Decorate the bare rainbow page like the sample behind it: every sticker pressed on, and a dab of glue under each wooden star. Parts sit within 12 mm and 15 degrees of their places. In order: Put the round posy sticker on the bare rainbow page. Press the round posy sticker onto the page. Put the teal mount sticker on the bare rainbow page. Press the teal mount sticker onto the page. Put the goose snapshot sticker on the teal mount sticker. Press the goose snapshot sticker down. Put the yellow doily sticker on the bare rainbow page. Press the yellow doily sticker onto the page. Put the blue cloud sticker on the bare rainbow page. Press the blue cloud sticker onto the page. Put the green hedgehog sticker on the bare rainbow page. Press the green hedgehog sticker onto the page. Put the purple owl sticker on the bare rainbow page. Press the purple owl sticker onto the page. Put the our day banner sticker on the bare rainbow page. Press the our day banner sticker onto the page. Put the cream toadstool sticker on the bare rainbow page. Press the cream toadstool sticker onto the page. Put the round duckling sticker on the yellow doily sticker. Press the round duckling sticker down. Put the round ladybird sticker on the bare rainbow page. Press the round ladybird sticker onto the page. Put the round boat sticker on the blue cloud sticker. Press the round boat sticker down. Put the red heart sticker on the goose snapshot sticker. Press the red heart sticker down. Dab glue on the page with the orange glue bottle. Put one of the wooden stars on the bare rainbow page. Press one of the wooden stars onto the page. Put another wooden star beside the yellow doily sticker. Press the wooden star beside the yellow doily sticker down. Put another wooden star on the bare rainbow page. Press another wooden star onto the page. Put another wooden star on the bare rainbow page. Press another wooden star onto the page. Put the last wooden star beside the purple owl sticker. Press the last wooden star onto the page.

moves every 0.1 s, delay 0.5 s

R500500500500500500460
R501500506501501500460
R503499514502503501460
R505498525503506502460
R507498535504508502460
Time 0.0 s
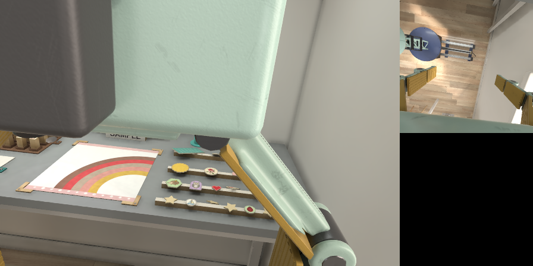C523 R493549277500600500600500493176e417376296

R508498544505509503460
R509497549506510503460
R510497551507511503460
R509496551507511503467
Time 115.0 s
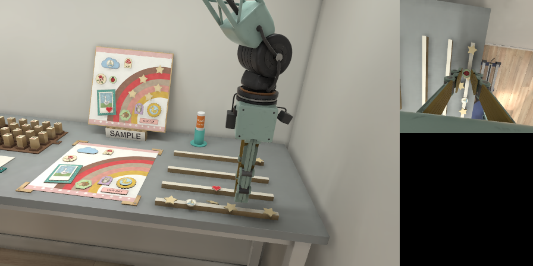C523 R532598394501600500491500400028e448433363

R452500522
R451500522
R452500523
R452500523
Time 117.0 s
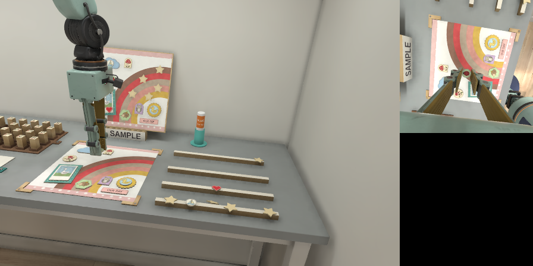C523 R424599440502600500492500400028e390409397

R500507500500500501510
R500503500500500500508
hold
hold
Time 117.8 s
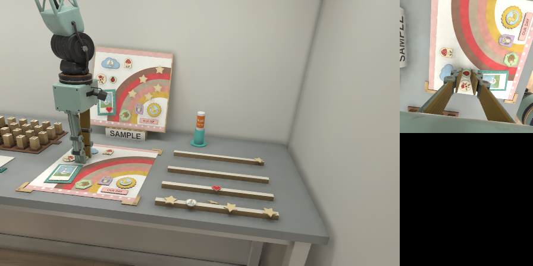C523 R414610445500600500492500400033e390416407

R500495500500500500477
R500499500
hold
hold
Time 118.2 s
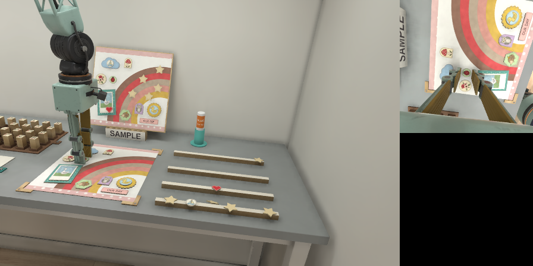C523 R415609445500600500492500400036e390416406

hold
R500501500
R500506500
R500511500
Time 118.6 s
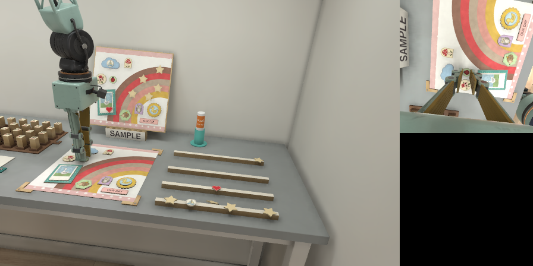C523 R414608445500600500492500400014e390415406

R500509500
hold
hold
R500498500
R501487499
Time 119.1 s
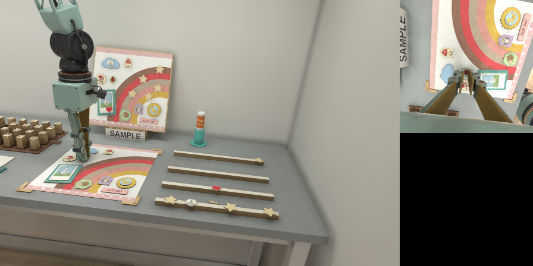C523 R414609445500600500492500400013e390416407

R506476496
R514471492500500500529
R527477484
R538485477
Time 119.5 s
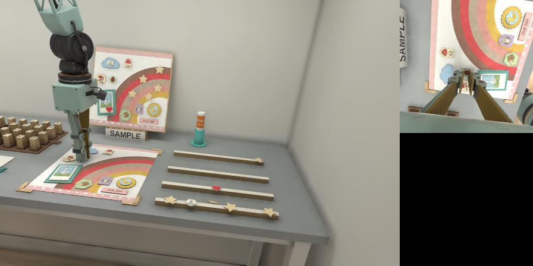C523 R414609445500600500492500400013e390416406

R544493473
R546498472
R546500471
R546501471499501499500
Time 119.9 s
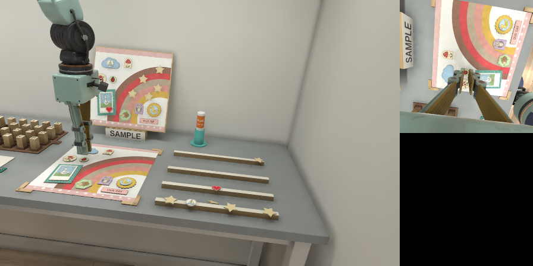C523 R419600442500600500492500400019e390409397

R546501472
R546501471
R546500472
R546500472
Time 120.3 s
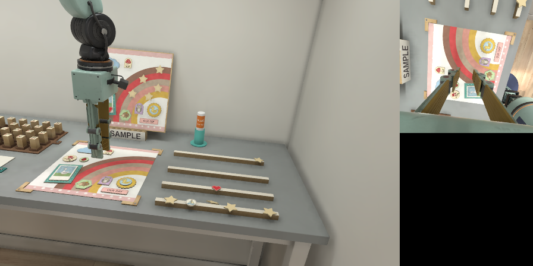C523 R438597431499600501492501400042e402409387

R546500471499501498500
R546501471
R545501471
R546501472
